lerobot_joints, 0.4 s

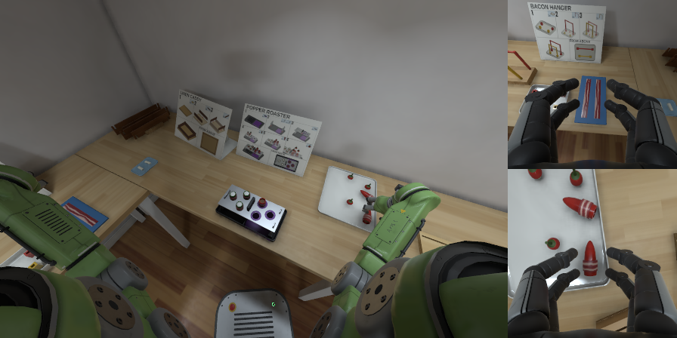R joints 48 -19 63 69 148 112 -138, 409 -537 80, 30 -21 -93, -59 -81 0, 41, tips 19 -29 147, 18 29 147, -18 28 146, -18 -29 147. L joints 51 -12 77 66 140 93 -107, 414 681 314, 35 74 -58, 90 -43 0, 40, tips 18 28 147, 18 -28 147, -18 -28 147, -18 28 147. Torso joints 758. Base. Camera 109 -5 741, 65 -3 -76, -5 -100 0
{"right_j1.pos": 48.5, "right_j2.pos": -19.0, "right_j3.pos": 62.8, "right_j4.pos": 69.1, "right_j5.pos": 148.0, "right_j6.pos": 112.5, "right_j7.pos": -138.1, "right_grip.pos": 33, "right_thumb_x.pos": 18.7, "right_thumb_y.pos": -28.7, "right_thumb_z.pos": 146.5, "right_index_x.pos": 18.4, "right_index_y.pos": 28.8, "right_index_z.pos": 146.8, "right_middle_x.pos": -18.4, "right_middle_y.pos": 28.3, "right_middle_z.pos": 146.5, "right_ring_x.pos": -18.4, "right_ring_y.pos": -28.6, "right_ring_z.pos": 146.6, "left_j1.pos": 50.6, "left_j2.pos": -11.7, "left_j3.pos": 77.3, "left_j4.pos": 66.2, "left_j5.pos": 140.3, "left_j6.pos": 93.2, "left_j7.pos": -107.0, "left_grip.pos": 31, "left_thumb_x.pos": 18.4, "left_thumb_y.pos": 27.9, "left_thumb_z.pos": 146.9, "left_index_x.pos": 18.4, "left_index_y.pos": -27.8, "left_index_z.pos": 146.7, "left_middle_x.pos": -18.4, "left_middle_y.pos": -27.8, "left_middle_z.pos": 146.7, "left_ring_x.pos": -18.4, "left_ring_y.pos": 27.8, "left_ring_z.pos": 146.7, "t1.pos": 757.8, "forward.pos": 0.0, "left.pos": 0.0, "turn_left.pos": 0.0}

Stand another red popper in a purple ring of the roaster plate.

{"right_j1.pos": 48.5, "right_j2.pos": -19.0, "right_j3.pos": 61.4, "right_j4.pos": 69.6, "right_j5.pos": 149.2, "right_j6.pos": 110.1, "right_j7.pos": -137.0, "right_grip.pos": 32, "right_thumb_x.pos": 18.7, "right_thumb_y.pos": -28.7, "right_thumb_z.pos": 146.5, "right_index_x.pos": 18.4, "right_index_y.pos": 28.9, "right_index_z.pos": 146.8, "right_middle_x.pos": -18.4, "right_middle_y.pos": 28.6, "right_middle_z.pos": 146.6, "right_ring_x.pos": -18.4, "right_ring_y.pos": -28.4, "right_ring_z.pos": 146.8, "left_j1.pos": 50.6, "left_j2.pos": -11.7, "left_j3.pos": 77.3, "left_j4.pos": 66.2, "left_j5.pos": 140.3, "left_j6.pos": 93.2, "left_j7.pos": -107.0, "left_grip.pos": 32, "left_thumb_x.pos": 18.4, "left_thumb_y.pos": 28.5, "left_thumb_z.pos": 146.9, "left_index_x.pos": 18.4, "left_index_y.pos": -28.1, "left_index_z.pos": 146.8, "left_middle_x.pos": -18.4, "left_middle_y.pos": -28.1, "left_middle_z.pos": 146.8, "left_ring_x.pos": -18.4, "left_ring_y.pos": 28.1, "left_ring_z.pos": 146.8, "t1.pos": 757.8, "forward.pos": -0.2, "left.pos": 0.0, "turn_left.pos": 0.0}
